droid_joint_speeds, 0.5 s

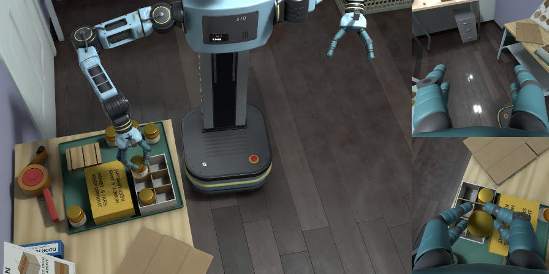R joints 58 82 -58 106 -94 59 -91, 529 -362 965, 48 22 -85, 41 -91 0, 18, tips 19 -20 128, 19 14 128, -19 30 131, -19 -30 131. L joints 103 134 -60 144 -63 65 -91, 330 367 1185, 80 -18 -57, -25 -97 -4, 112, tips 19 66 131, 19 -66 131, -19 -66 131, -19 66 131. Torso joints 684. Base. Camera 1488 -185 2547, -55 3 -84, 10 99 -3

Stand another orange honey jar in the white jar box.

[0.01, -0.08, 0.01, -0.06, -0.03, 0.03, 0.00, 0.84, 0.000, 0.000, 0.000, 0.000, 0.000, 0.000, 0.000, 0.000, 0.000, 0.000, 0.000, 0.000, 0.00, 0.00, 0.00, 0.00, 0.00, 0.00, 0.00, 0.00, 0.000, 0.000, 0.000, 0.000, 0.000, 0.000, 0.000, 0.000, 0.000, 0.000, 0.000, 0.000, 0.000, 0.000, 0.000, 0.000]
